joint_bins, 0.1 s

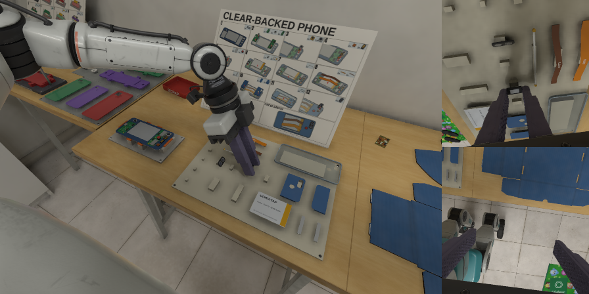R joints 170 58 -122 107 -41 115 -132, 279 -304 1199, 0 0 -100, 0 -100 0, 128. L joints 101 48 -108 102 113 -59 136, 465 126 884, 0 -43 -90, 100 1 -1, 23. Torso joints 317. Base. Head 28 46. Camera 141 38 1287, 61 33 -72, 47 -88 0

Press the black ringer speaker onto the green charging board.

128 128 128 128 128 128 128 255 126 129 130 126 132 128 123 42 128 128 128 128 128 128
